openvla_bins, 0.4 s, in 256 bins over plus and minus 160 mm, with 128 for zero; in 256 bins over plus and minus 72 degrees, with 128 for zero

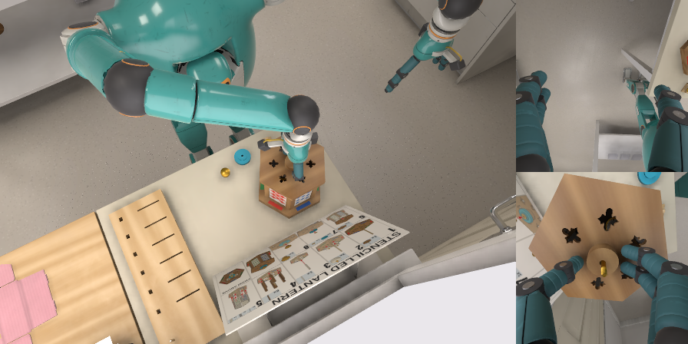R 86 -26 921, 3 35 94, -16 -92 35, 45, tips 0 -31 144, 12 31 146, -12 31 146. L 385 -239 916, 3 36 93, -88 45 -14, 126, tips 0 75 145, 12 -74 147, -12 -74 147. Base. Camera 1885, -3 -36 -93

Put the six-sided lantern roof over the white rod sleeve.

128 128 128 128 128 128 132 128 123 128 128 128 129 128 128 128 128 128 128 128 128 128 255 128 128 128 128 128 128 128 128 128 128 128 128
